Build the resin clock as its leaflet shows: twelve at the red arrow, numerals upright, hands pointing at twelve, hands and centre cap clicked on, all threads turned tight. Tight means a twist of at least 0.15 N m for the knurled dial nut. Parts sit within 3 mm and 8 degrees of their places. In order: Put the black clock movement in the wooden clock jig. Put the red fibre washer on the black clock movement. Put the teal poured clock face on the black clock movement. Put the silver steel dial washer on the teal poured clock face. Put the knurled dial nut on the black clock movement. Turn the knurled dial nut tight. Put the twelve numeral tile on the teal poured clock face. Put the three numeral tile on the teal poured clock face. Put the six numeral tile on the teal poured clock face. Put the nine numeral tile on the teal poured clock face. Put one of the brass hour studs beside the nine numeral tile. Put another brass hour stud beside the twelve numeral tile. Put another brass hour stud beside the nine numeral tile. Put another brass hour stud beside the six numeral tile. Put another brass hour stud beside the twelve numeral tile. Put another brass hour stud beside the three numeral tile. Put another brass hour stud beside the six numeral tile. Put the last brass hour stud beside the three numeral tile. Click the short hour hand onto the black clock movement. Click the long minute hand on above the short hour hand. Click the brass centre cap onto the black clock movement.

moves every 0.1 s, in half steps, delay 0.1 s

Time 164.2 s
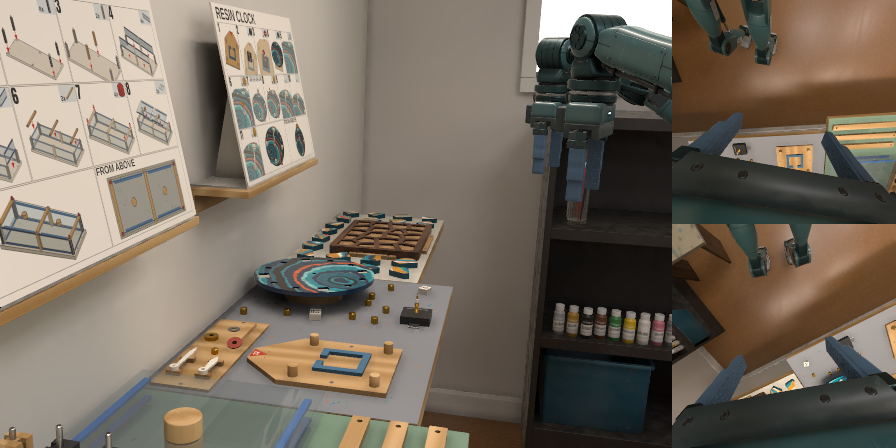C513 R606546598499600500450500414110e665504642 L593541506499600500449500414110e617507438

hold
R500494500 L500494500
R500482500e500482500 L500482500e500482500
R500464500e500464500 L500466500e500464500
R500452500e500454500 L500452500e500454500
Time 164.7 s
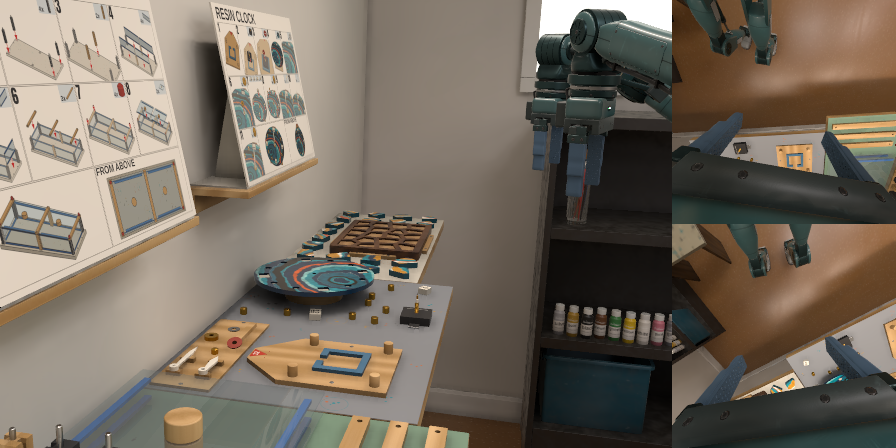C513 R606541598499600500450500414110e665500642 L593536506499600500449500414110e617503438

R500448500e499454497 L500446500e501452503
R500452500e501454498 L500450500e502454501
R500458500e500458500 L500458500e500456500
R500466500e499460502 L500466500e499462497
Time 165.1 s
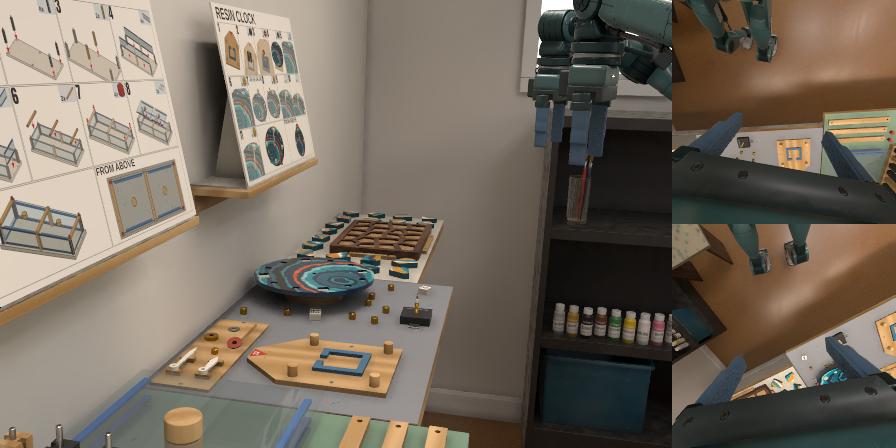C513 R606531598499600500450500414110e665490642 L593526506499600500449500414110e617493438

R500478500e498470504 L500478500e497472496
L500494500
hold
hold
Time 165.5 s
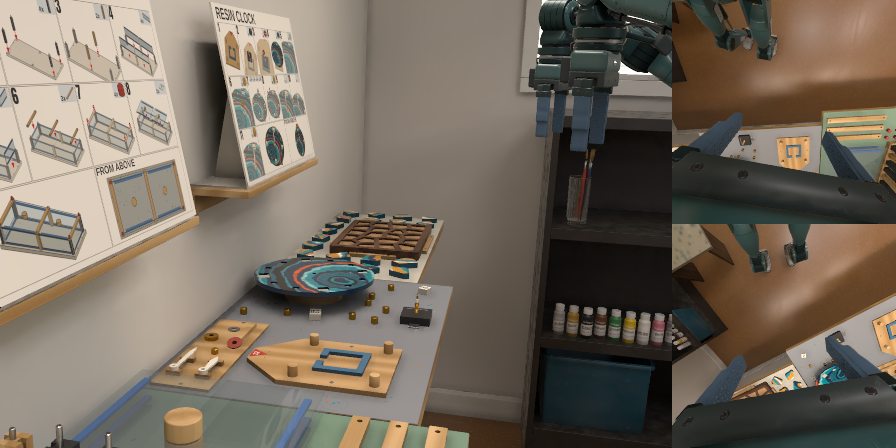C513 R606529598499600500450500414110e665487643 L593524506499600500449500414110e617490438

hold
hold
B502501501
B506505504
